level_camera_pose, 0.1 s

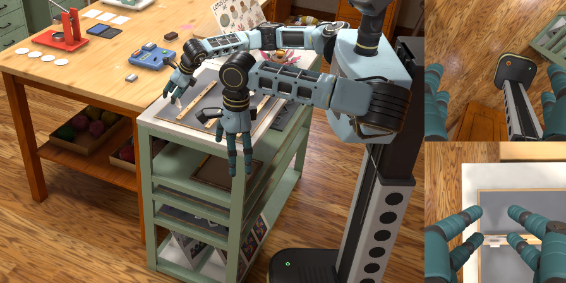R -119 960 1602, -38 91 19, 44 -1 90, 27, tips 19 -22 131, 19 22 131, -19 22 131, -19 -22 131. L 70 729 958, 0 100 0, -23 0 97, 112, tips 19 66 131, 19 -66 131, -19 -66 131, -19 66 131. Base. Camera 1918, 2 59 81, 100 -3 0
R470740650462591519544499590027t500500500i500500500m500500500r500500500 L518682489500600500477500597112t500500500i500500500m500500500r500500500 B500500500

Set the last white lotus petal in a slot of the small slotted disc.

R471739651462591519544500590027m500498499r500502499
